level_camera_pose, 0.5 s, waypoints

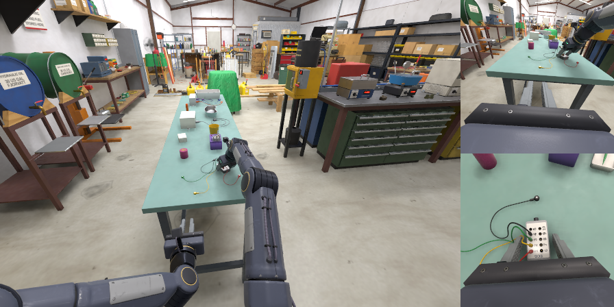R -36 578 840, -33 82 47, 82 0 57, 62. L -147 533 430, -14 21 97, 99 1 14, 17. Camera 597, 0 51 86, 100 0 0
R491645460467582547582500557062 L463633358486521597599501514017

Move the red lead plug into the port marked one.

R493636457468582547582500557062
